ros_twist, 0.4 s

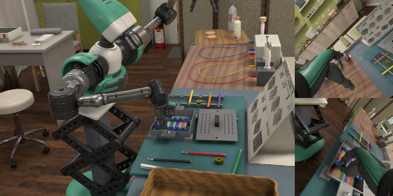R 428 -208 47, 3 -4 -100, -15 99 -4, 4, tips 15 38 124, 24 57 124, 7 57 125, -10 43 56, -22 42 50. L 481 280 409, 0 0 -100, -100 0 0, 96, tips 15 12 123, 21 -106 124, 4 -106 125, -13 -107 122, -28 -104 102. Base. Camera 893 -1366 765, -37 82 -43, 92 38 -8

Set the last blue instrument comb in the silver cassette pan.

right_twist: {linear: {x: 0.001, y: -0.001, z: -0.022}, angular: {x: 0.00, y: 0.00, z: 0.00}}
right_gripper: {position: 0.000}
right_thumb: {thumb_x: 0.001, thumb_y: -0.003, thumb_z: 0.000}
right_index: {index_x: 0.000, index_y: 0.000, index_z: 0.000}
right_middle: {middle_x: 0.000, middle_y: 0.000, middle_z: 0.000}
right_ring: {ring_x: 0.000, ring_y: 0.000, ring_z: 0.000}
right_little: {little_x: 0.000, little_y: 0.000, little_z: 0.000}
left_twist: {linear: {x: 0.000, y: 0.000, z: 0.000}, angular: {x: 0.00, y: 0.00, z: 0.00}}
left_gripper: {position: 0.096}
left_thumb: {thumb_x: 0.000, thumb_y: 0.000, thumb_z: 0.000}
left_index: {index_x: 0.000, index_y: 0.000, index_z: 0.000}
left_middle: {middle_x: 0.000, middle_y: 0.000, middle_z: 0.000}
left_ring: {ring_x: 0.000, ring_y: 0.000, ring_z: 0.000}
left_little: {little_x: 0.000, little_y: 0.000, little_z: 0.000}
cmd_vel: {linear: {x: 0.000, y: 0.000}, angular: {z: 0.000}}
